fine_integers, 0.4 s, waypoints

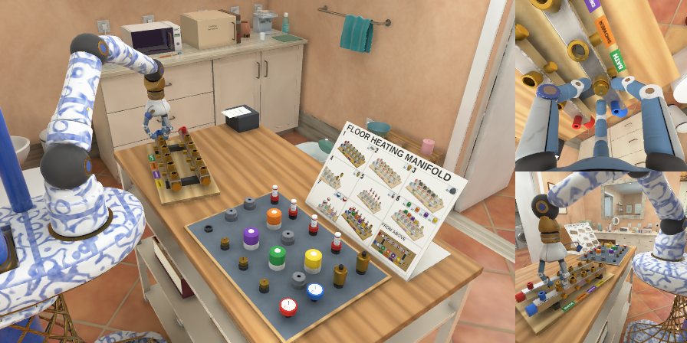R 442 406 110, -1 1 -100, -32 95 1, 37, tips 0 -26 146, 23 13 146, -23 13 147. Base. Camera -25 -960 801, 47 71 -52, 84 -55 1
44186,40589,10957,5036,-30936,-102,3652,0,-2639,14637,2266,1301,14629,-2264,1331,14672,0,0,0

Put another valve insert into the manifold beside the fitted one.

43846,36712,15432,2272,-31282,-129,3676,0,-2649,14636,2192,1251,14624,-2233,1294,14670,26,28,-4
